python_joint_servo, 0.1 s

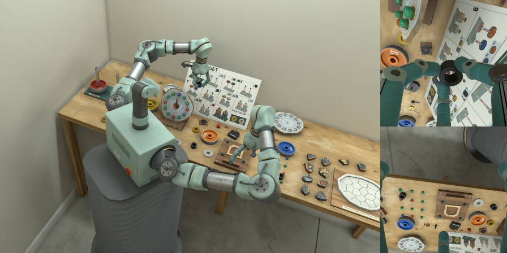R joints 136 63 -103 117 -108 134 86, 353 -325 314, 0 0 -100, -17 99 0, 142, tips 0 -82 147, 71 41 147, -71 41 147. L joints 107 39 -92 82 -122 125 80, 550 257 231, 0 0 -100, 18 98 0, 25, tips 0 25 146, 12 -7 142, -20 -12 146. Torso joints 363. Base. Camera -508 -867 1409, 49 52 -70, 79 -61 10
right.servo_j([2.376, 1.096, -1.800, 2.034, -1.894, 2.336, 1.505])
right.gripper.move(0.142)
right.move_thumb(0.000, -0.082, 0.147)
right.move_index(0.071, 0.041, 0.147)
right.move_middle(-0.071, 0.041, 0.147)
left.servo_j([1.863, 0.683, -1.602, 1.436, -2.130, 2.179, 1.398])
left.gripper.move(0.025)
left.move_thumb(0.000, 0.025, 0.146)
left.move_index(0.012, -0.007, 0.142)
left.move_middle(-0.020, -0.012, 0.146)
torso.move(0.363)
base.move(0.000, 0.000, 0.000)

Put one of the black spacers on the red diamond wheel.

right.servo_j([2.376, 1.096, -1.800, 2.034, -1.893, 2.336, 1.507])
left.servo_j([1.863, 0.684, -1.602, 1.437, -2.129, 2.179, 1.398])
left.gripper.move(0.010)
left.move_thumb(0.000, 0.017, 0.143)
left.move_middle(-0.014, -0.002, 0.142)
base.move(-0.002, 0.003, 0.114)
